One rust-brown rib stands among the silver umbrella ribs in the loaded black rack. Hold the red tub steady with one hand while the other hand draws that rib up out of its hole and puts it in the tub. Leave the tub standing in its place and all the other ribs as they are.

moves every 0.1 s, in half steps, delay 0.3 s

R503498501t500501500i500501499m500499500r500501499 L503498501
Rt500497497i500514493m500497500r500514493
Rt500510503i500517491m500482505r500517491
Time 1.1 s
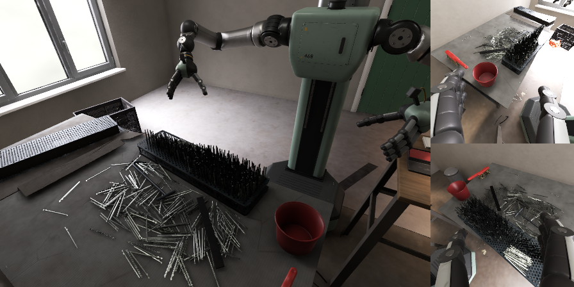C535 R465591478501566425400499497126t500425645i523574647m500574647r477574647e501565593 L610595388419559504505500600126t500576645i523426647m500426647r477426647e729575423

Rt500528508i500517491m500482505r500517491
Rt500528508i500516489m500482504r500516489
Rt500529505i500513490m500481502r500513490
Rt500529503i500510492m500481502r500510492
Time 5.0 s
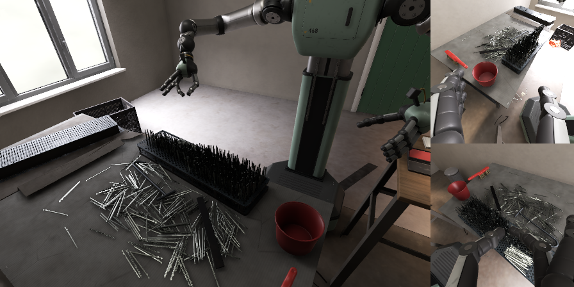C535 R465591478501566425400499498007t500495643i523603628m500520647r477603628e505545596 L610595388419558504505500600126t500576645i523426647m500426647r477426647e729561429

R490510508506498504500 L491514493502492495500t500497500i500503500m500503500r500503500
R478524515513496510500 L478530483505484491500t500494500i500506500m500506500r500506500
R467540520519494514500 L467542472508476488500t500491500i500509500m500509500r500509500
R462548524523492514500 L460554467510472483500t500490500i500510500m500510500r500510500
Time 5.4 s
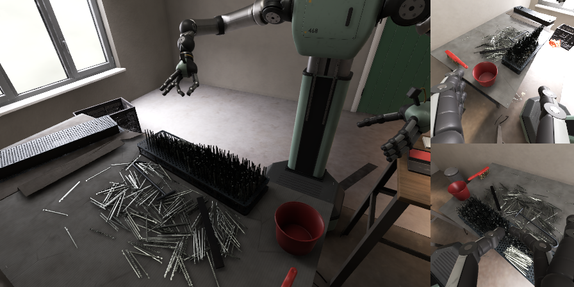C535 R464591479501567426400498497007t500495643i523603628m500520647r477603628e504544595 L610597387420560502503500600126t500575645i523427647m500427647r477427647e728562428

R459550527526492515500 L458558465511470480500t500490500i500510500m500510500r500510500
R459552527525492518500 L458556465509468481500t500492500i500511500m500511500r500511500
R459550527525492518500 L458556467509468481500t500494500i500511500m500511500r500511500
R461548527525494518500 L460556467509470481500t500494500i500511500m500511500r500511500
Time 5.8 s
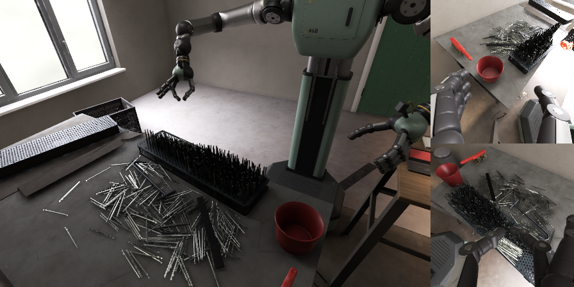C535 R457600483498577436401490491007t500495643i523603628m500520647r477603628e499538591 L602606381426567494486494599110t500565645i523438647m500438647r477438647e716570422

R459550527525494520500 L457558464509470481500t500493500i500511500m500511500r500511500
R459552527525492518500 L457560464510468483500t500492499i500511500m500511500r500511500
R460552525527492517500 L458558465510468483500t500492499i500511500m500511500r500511500
R463552526527492517500e465440436 L460558465509470481500t500491500i500511500m500511500r500511500
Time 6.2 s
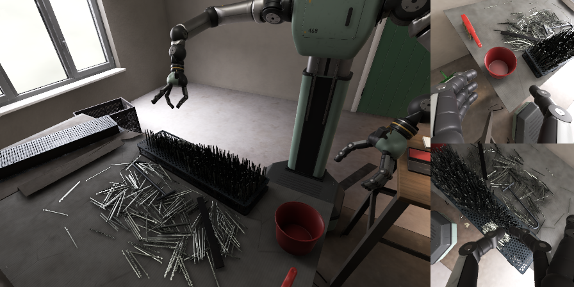C535 R448612489490587451404479483007t500495643i523603628m500520647r477603628e493530585 L593619373439578484463490592089t500558646i523451647m500451647r477451647e700577417

R461550527525492518500e468440427 L459558463509470481500t500490500i500505500m500505500r500505500
R461548527525494518500e470452422 L460556465509470481500t500490500i500505500m500505500r500505500e397514492
R465544525522494517500e476470426 L464552469508472484500t500490500e398524505
R472538522519494514500e481480428 L468544474507476486500t500490500e408520512
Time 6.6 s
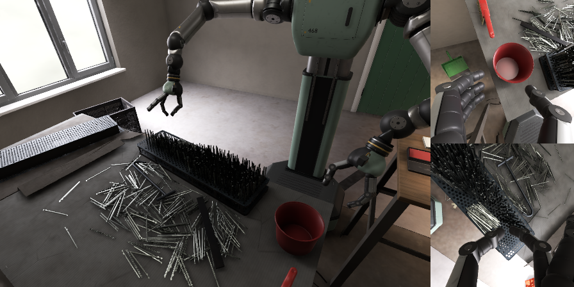C535 R438624495481593468408472472007t500495643i523603628m500520647r477603628e486519572 L584633365455587478442490580068t500549645i523463647m500463647r477463647e680580413

R477532518515496511500e485482431 L474536478505480487500t500498499i500503499m500503499r500503499e421510513
R484522513513496510500e488492444 L482526482504484490500t500499500i500501500m500501500r500501500e439502510
R493512509e493498468 L493516492502490495500t500498500e466500506
R500502504e498500486 Lt500496500i500501500m500501500r500501500e490500502
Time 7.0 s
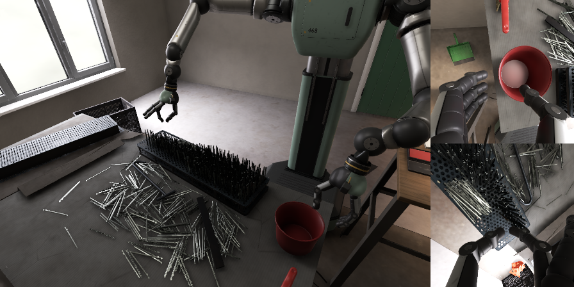C535 R430634500472594482413467463007t500495643i523603628m500520647r477603628e482513557 L576644358470593477426493567053t500538645i523467647m500467647r477467647e660584415

Re499500492 L503498501t500492498i500503499m500503499r500503499
Lt500499500i500499500m500499500r500499500
hold
hold
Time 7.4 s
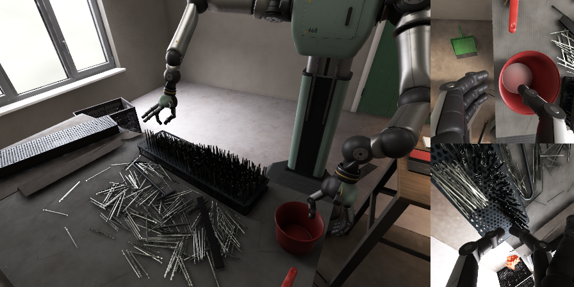C535 R428637502469594485415466460007t500495643i523603628m500520647r477603628e481513554 L574647356475594477422495562048t500535645i523468646m500468646r477468646e656584416

Lt500501500i500499500m500499500r500499500
L503496501
hold
hold
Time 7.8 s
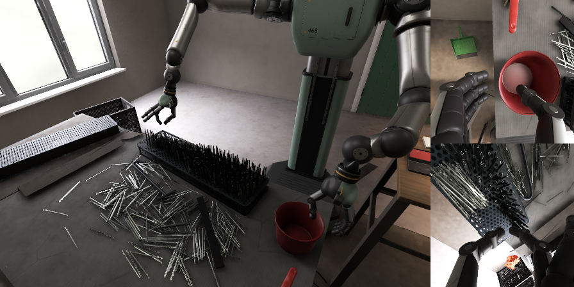C535 R428637501469594485415466460007t500495643i523603628m500520647r477603628e481513554 L574647356475594477422495562050t500535645i523467647m500467647r477467647e656584416

hold
R497508499 L502512499t500497500i500503500m500503500r500503500e494506507
R493520494e492500449 L501528497t500495500i500505500m500505500r500505500e491512515
R493528492e494478396 L501540497i500505500m500505500r500505500e491514519
R493514494e498472399 L500542496t500495500i500505500m500505500r500505500e491514519
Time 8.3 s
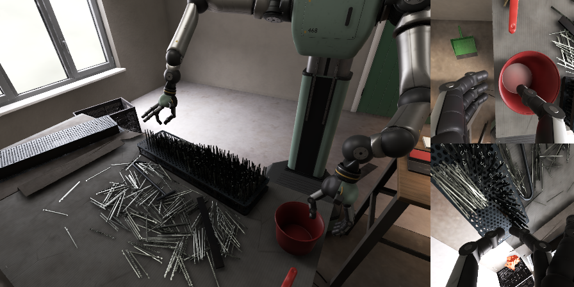C535 R428637501469594485415466460007t500495643i523603628m500520647r477603628e481514553 L574647356475594477422495562050t500535645i523467647m500467647r477467647e656585416

L501534497t500495500i500505500m500505500r500505500e491512515
L503514501t500495500i500505500m500505500r500505500
Lt500495500i500505500m500505500r500505500
Lt500495500i500505500m500505500r500505500
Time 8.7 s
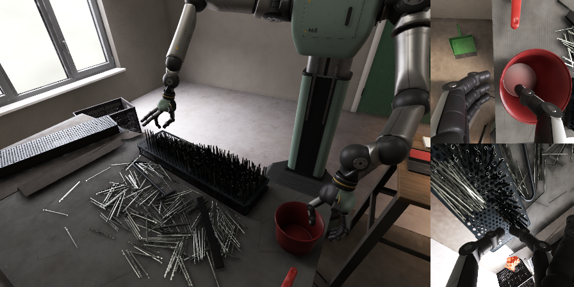C535 R426642499469594485415466460007t500495643i523603628m500520647r477603628e481509538 L573656355475594477422494562038t500529645i523473647m500473647r477473647e654588420

Lt500495500i500505500m500505500r500505500
Lt500495500i500505500m500505500r500505500
Lt500495500i500505500m500505500r500505500
Lt500495500i500505500m500505500r500505500
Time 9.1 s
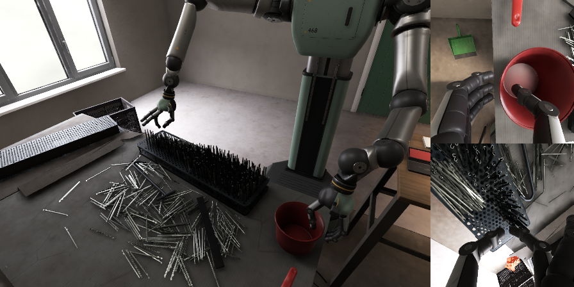C535 R426641500469594485415466460007t500495643i523603628m500520647r477603628e481509538 L573656355475594477422495562028t500524645i523478647m500478647r477478647e654588420

R502496499 Lt500495500i500505500m500505500r500505500
Lt500495500i500505500m500505500r500505500
Lt500495500i500505500m500505500r500505500
Lt500495500i500505500m500505500r500505500
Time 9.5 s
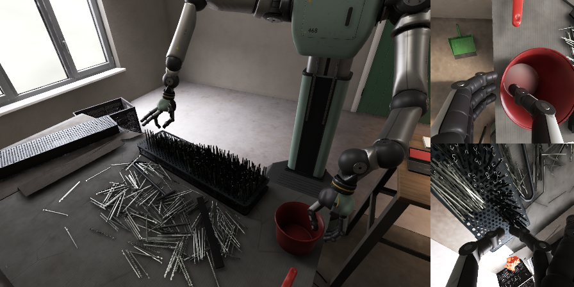C535 R426641500469594485415466460007t500495643i523603628m500520647r477603628e481509538 L573657355475594477422495562017t500519645i523484647m500484647r477484647e654588420

Lt500495500i500505500m500505500r500505500
Lt500495500i500505500m500505500r500505500
Lt500495500i500505500m500503500r500505500
Lt500498499i500501499m500502499r500501499
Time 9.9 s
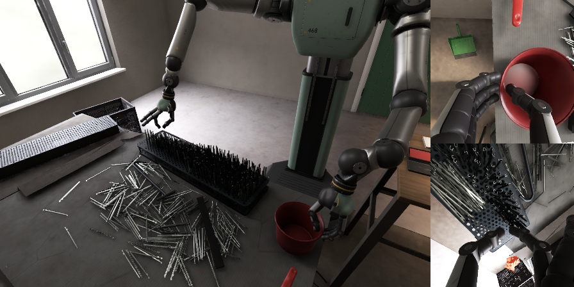C535 R426641500469594485415466460007t500495643i523603628m500520647r477603628e481509538 L573657355475594477422495562005t500513645i523490647m500490647r477490647e654588420

Lt500494497i500503498m500504497r500502498
Lt500490495i500504498m500507497r500503498
Li500504498
Li500505498m500508497r500503499
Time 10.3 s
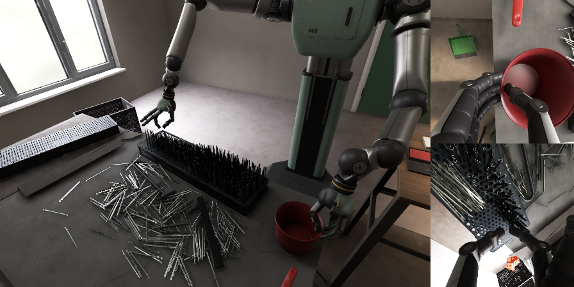C535 R426641500469594485415466460007t500495643i523603628m500520647r477603628e481509538 L573657355475594477422495562003t500512645i523492647m500491647r477494646e654588420

hold
hold
Lr500503499
hold
R503496503
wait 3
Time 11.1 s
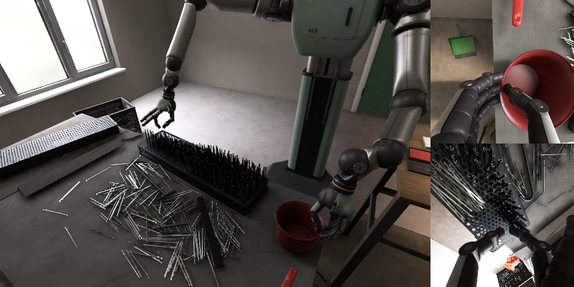C535 R426641500469594485415466460007t500495643i523603628m500520647r477603628e481509538 L573657355475594477422495562001t500510644i523493646m500491647r477495645e654588420

R501496502
R498494505501502502500
R490488513502504504500
R483482522500506506500e500500522
R476476531500508506500e500500532
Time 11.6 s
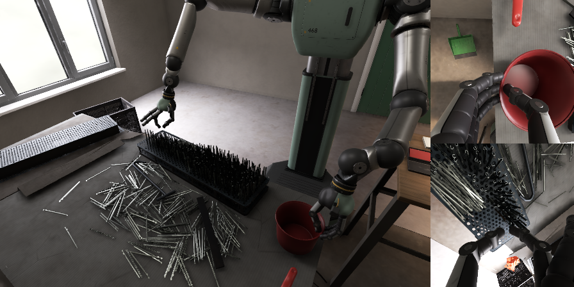C535 R425641501468594486415465461007t500495643i523603628m500520647r477603628e481509538 L573657355475594477422495562001t500510644i523493646m500491647r477495646e654588420

R472470542501510508500e502496536
R467466550500512511500e503498544
R467468557500514511500e506500552
R472470563502516510500e510504561
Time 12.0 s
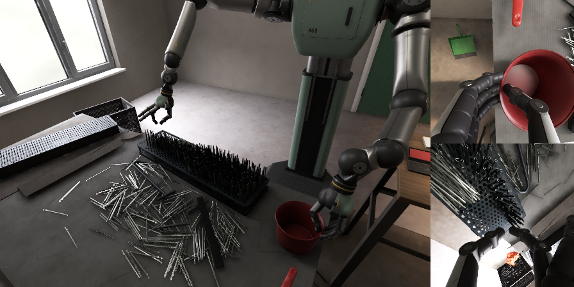C535 R420636507464592488414462465007t500495643i523603628m500520647r477603628e481508545 L573657355475594477422495562001t500510644i523493646m500491647r477495646e654588420

R478472567503516507500e511512563
R488480570502516506500e512522566
R495488562502516506500e515526563
R499494556503514503500e517530558
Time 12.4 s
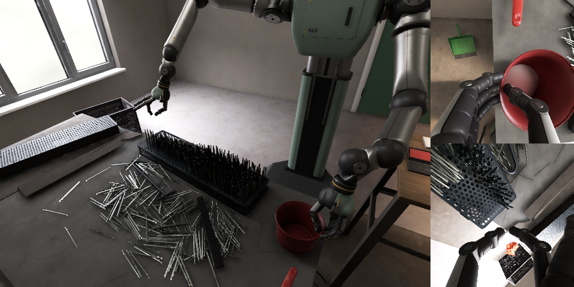C535 R413630521457590493414456475007t500495643i523603628m500520647r477603628e483509560 L573657355475594477422495562001t500510644i523493646m500491647r477495646e654588420

R503498544503508501500e516536550
R510504535502506499500e517546547
R518512523500504496500e515550537
R525518509501500493500e516556533
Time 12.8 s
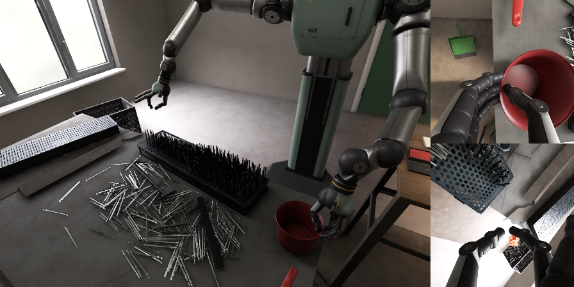C535 R412630533455589499412455483007t500495643i523603628m500520647r477603628e487516573 L573657355475594477422495562001t500510644i523493646m500491647r477495646e654588420

R533524495501496493500e518564527
R538528478499494492500e517572519
R537524463498492490500e510566504
R531514448497488493500e509566496
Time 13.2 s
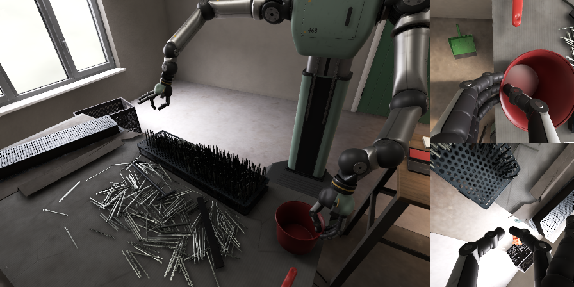C535 R416635535459591500410459483007t500495643i523603628m500520647r477603628e490527580 L573657355475594477422495562001t500510644i523493646m500491647r477495646e654588420

R524506443498486494500e506560489 L503500501
R519500440498486496500
R515494437497486497500
R516492439497484497500
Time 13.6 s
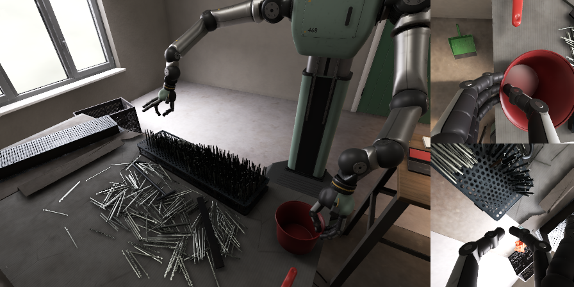C535 R423639525465593495410465476007t500495643i523603628m500520647r477603628e492540580 L573657355475594477422495562001t500510644i523493646m500491647r477495646e654588420

R516492444497484499500
R514492449497488499500 Li500503499r500504498
R511490454497490499500
R509490464497490499500
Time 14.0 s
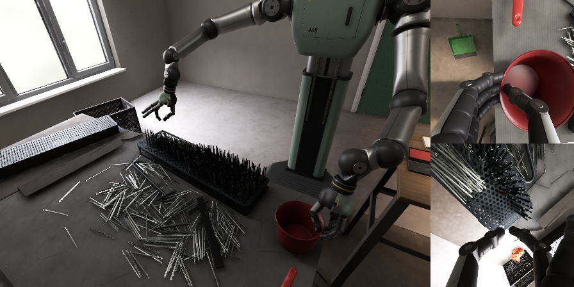C535 R426638510468594489413466465007t500495643i523603628m500520647r477603628e492547576 L573657355475594477422495562001t500510644i523493646m500491647r477495646e654588420

R508490473498492501500
R506492482500496500500
R505496491500498500500
hold
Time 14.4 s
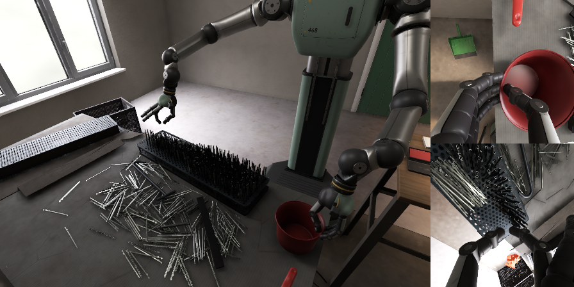C535 R427637502469594486415466461007t500495643i523603628m500520647r477603628e492551572 L573657355475594477422495562001t500510644i523493646m500491647r477495645e654588420

hold
hold
R499508498
R493522494
R490534491
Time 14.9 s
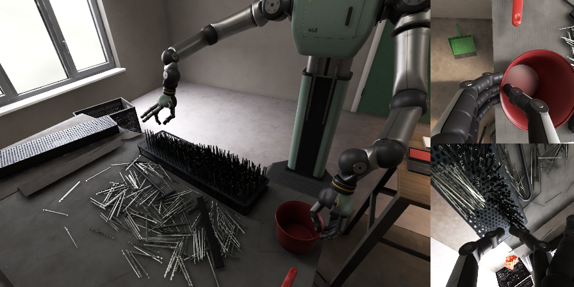C535 R427637501469594485415466460007t500495643i523603628m500520647r477603628e492552571 L573657355475594477422495562001t500510644i523493646m500491647r477495645e654588420

R489538489
R492534490
R493524492
hold
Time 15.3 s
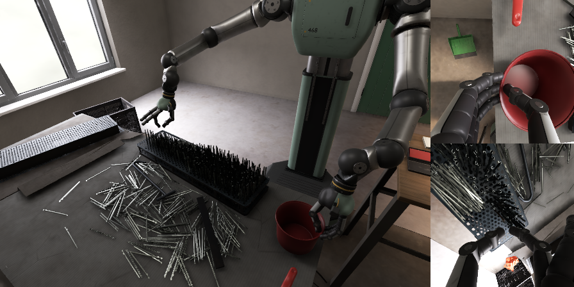C535 R425644499469594486415466460007t500495643i523603628m500520647r477603628e492557567 L573657355475594477422495562001t500510644i523493646m500491647r477495645e654588420

R502500499
hold
R503498501
hold
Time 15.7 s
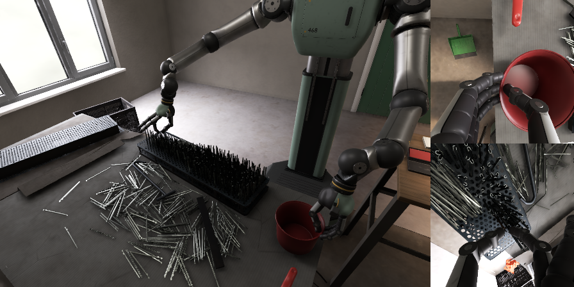C535 R424647498469594486415466460007t500495643i523603628m500520647r477603628e492559565 L573657355475594477422495562001t500510644i523493646m500491647r477495645e654588420

R502502504
R500506504
R502508504
R503506501
R504504498
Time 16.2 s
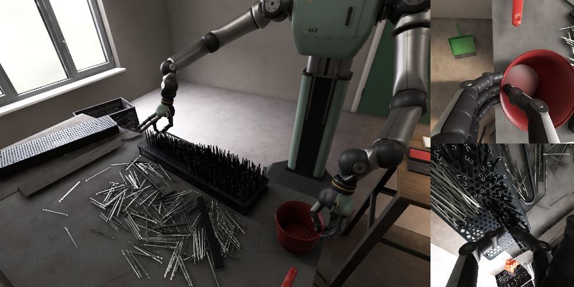C535 R424649499469594486415466460007t500495643i523603628m500520647r477603628e493560565 L573657355475594477422495562001t500510644i523493646m500491647r477495645e654588420

R504502498
R504504498
R504504498
R504504498
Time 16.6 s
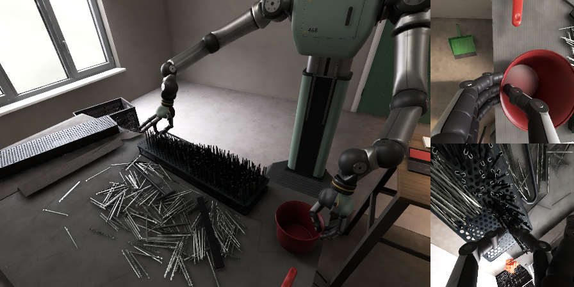C535 R424650499469594486415466460007t500495643i523603628m500520647r477603628e493561564 L573657355475594477422495562001t500510644i523493646m500491647r477495645e654588420

R503504501
R503506501
R503506501
R503502501 Lm500509496
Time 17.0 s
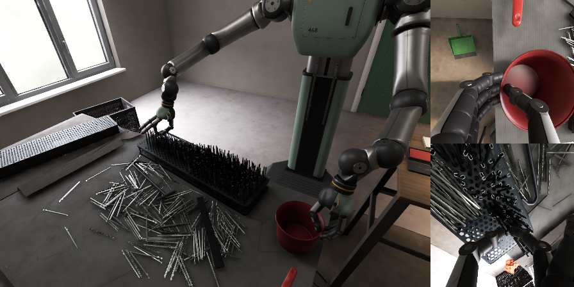C535 R424652498469594486415466460007t500495643i523603628m500520647r477603628e493562563 L573657355475594477422495562001t500510644i523493646m500491647r477495645e654588420

hold
hold
hold
Rt500504498m500499501
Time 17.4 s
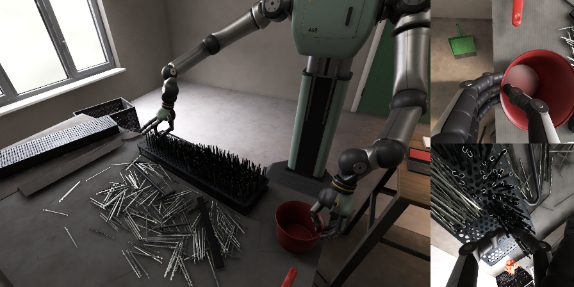C535 R424653498469594486415466460007t500495643i523603628m500520647r477603628e493562563 L573657355475594477422495562001t500510644i523493646m500492647r477495645e654588420

hold
Rt500504498
Rm500498500
Rm500498500
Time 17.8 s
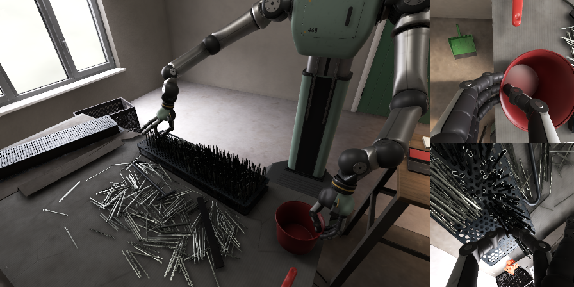C535 R424653498469594486415466460004t500498642i523603628m500519647r477603628e493562563 L573657355475594477422495562001t500510644i523493646m500492647r477495645e654588420

Rt500501499m500498500
Rm500497499
hold
Rm500497499
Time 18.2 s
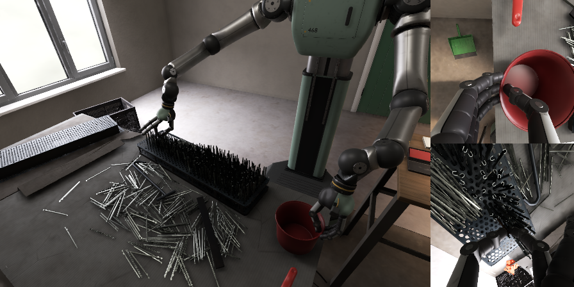C535 R424653498469594486415466460001t500499641i523603628m500518648r477603628e493562563 L573657355475594477422495562001t500510644i523493646m500492647r477495645e654588420

hold
hold
R503492501t500501499
R503486501
R504480500t500502499
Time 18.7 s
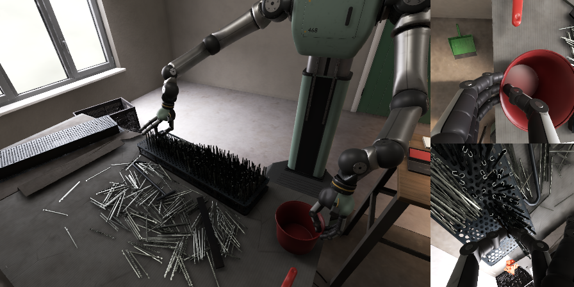C535 R424653498469594486415466460000t500499640i523603628m500517647r477603628e493562563 L573657355475594477422495562001t500510644i523493646m500492647r477495645e654588420

R504476500
R507472497
R510470494
R507468497
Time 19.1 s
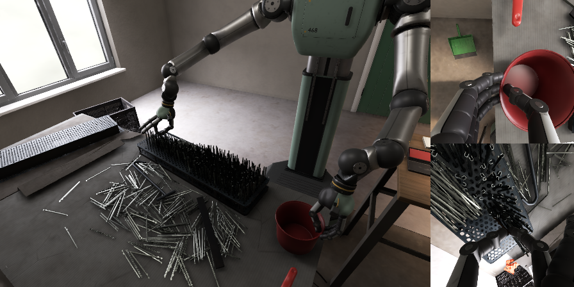C535 R424649498469594486415466460000t500500640i523603628m500517647r477603628e493560564 L573657355475594477422495562001t500510644i523493646m500492647r477495645e654588420

R504464500
R503458501
R503452501
R503442501
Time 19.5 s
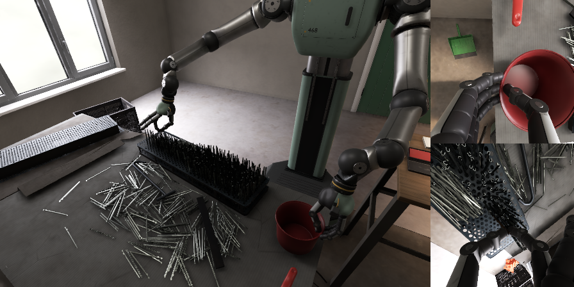C535 R425642497469594486415466460000t500500640i523603628m500517647r477603628e492558566 L573657355475594477422495562001t500510644i523493646m500492647r477495645e654588420

R503434501
R503428501
R503430501
R503442501
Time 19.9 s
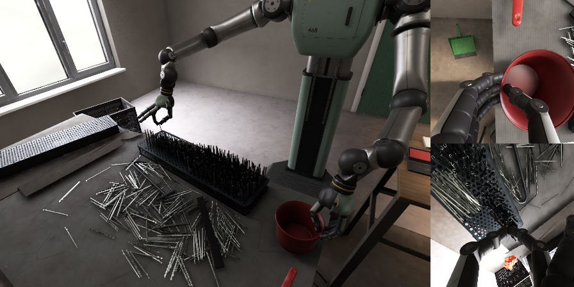C535 R425629497469594485415465460000t500500640i523603628m500517647r477603628e490553568 L573657355475594477422495562001t500510644i523493646m500492647r477495645e654588420

R503456501
R503476501
hold
hold
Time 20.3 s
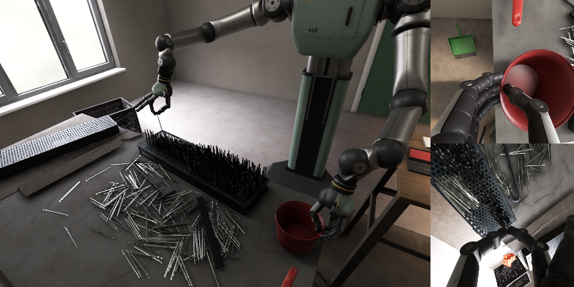C535 R425619497469594485415466460000t500500640i523603628m500517647r477603628e489548568 L573657355475594477422495562001t500510644i523493646m500492647r477495645e654588420

hold
hold
R520486485497498499500t500501500m500495500e496488500
R541476468493498499500e494480500
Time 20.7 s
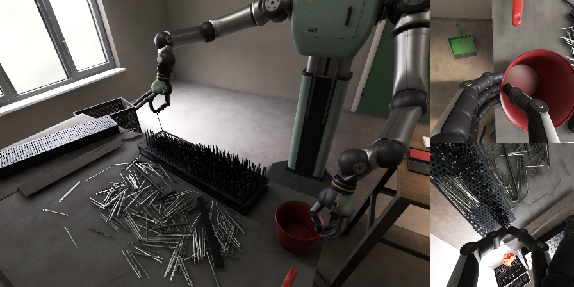C535 R425618497469594485415466460000t500500640i523603628m500517647r477603628e489548568 L573657355475594477422495562001t500510644i523493646m500492647r477495645e654588420

R559470450491498499500t500501500m500495499e495484498
R572474438490498497500t500501500m500493498e494492492
R578482431488496496500
R578494431485496495500t500501499
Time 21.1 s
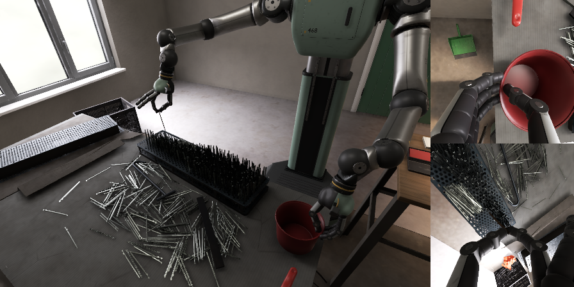C535 R432615490470593481415465460000t500499641i523603628m500516648r477603628e488544569 L573657355475594477422495562001t500510644i523493646m500492647r477495645e654588420

R581500430483496496500
R580500431486496497500
R581500430486496497500
R581500428486496497500
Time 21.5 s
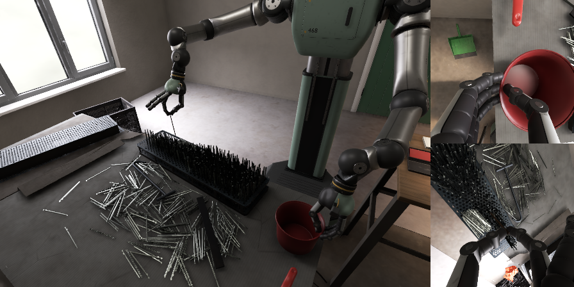C535 R451613473473591470415462462000t500498641i523603628m500515648r477603628e488547566 L573657355475594477422495562001t500510644i523493646m500492647r477495645e654588420

R580502431486496497500
R580502431486496497500
R579500429488496496500
R579500429488496496500
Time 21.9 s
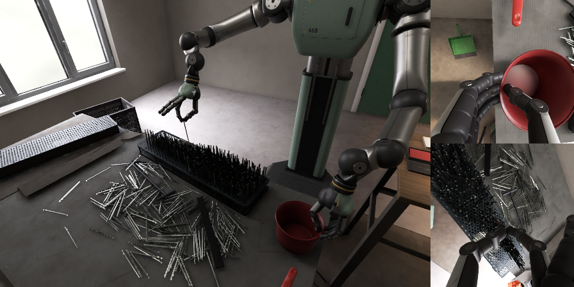C535 R466614459476589461416461463000t500498641i523603628m500515648r477603628e489555560 L573657355475594477422495562001t500510644i523493646m500492647r477495645e654588420

R579500429491498495500e506530435
R581500428497498493500e496506422
R581500428501498493500e490490411
R578500431503498492500e494490407
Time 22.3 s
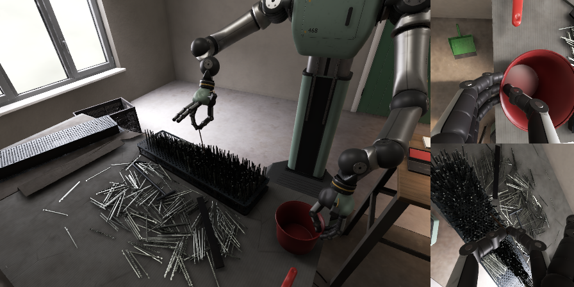C535 R482614443479586454415460465000t500498641i523603628m500515648r477603628e491563549 L573657355475594477422495562001t500510644i523493646m500492647r477495645e654588420

R576500432503498492500e501490407
R577500429501498491500e507486406
R579500429501496491500e515488405
R578500431503496492500e526500405
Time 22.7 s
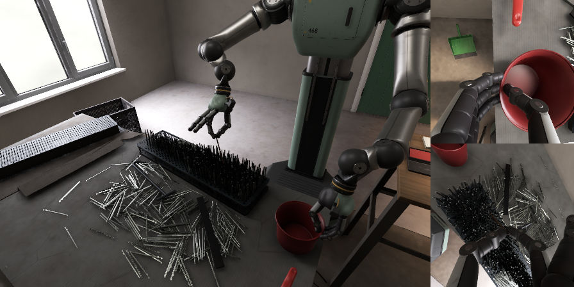C535 R501615425486588455413467463000t500498641i523603628m500515648r477603628e490561530 L573657355475594477422495562001t500510644i523493646m500492647r477495645e654588420

R578500431503498492500e541514405
R579500429501498493500e548518411
R579500429501498493500
R579502429503498490500
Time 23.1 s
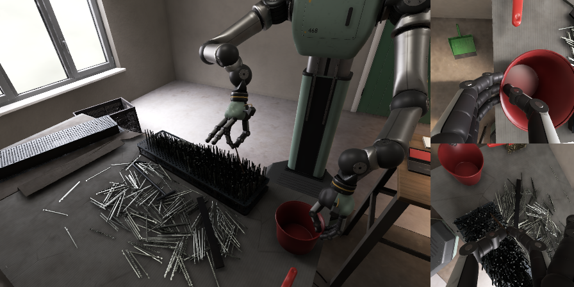C535 R516616411492590456412472461000t500498641i523603628m500515648r477603628e495561510 L573657355475594477422495562001t500510644i523493646m500492647r477495645e654588420

R576508432503498490500
R573518435501498491500
R569534441501498493500
R558546450
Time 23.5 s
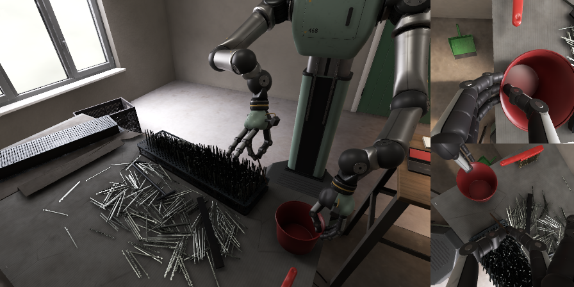C535 R535617394499591458411480459000t500498641i523603628m500515648r477603628e506562492 L573657355475594477422495562001t500510644i523493646m500492647r477495645e654588420

R549558461
R540568471
R532576478497500499500e534520488
R525578483e530518490
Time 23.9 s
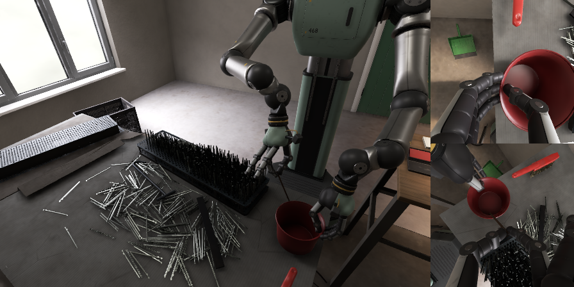C535 R547629383502591459411483458000t500498641i523603628m500515648r477603628e517565482 L573657355475594477422494562001t500510644i523493646m500492647r477495645e654588420

R521574487
R520564490
R514552492
R512540493
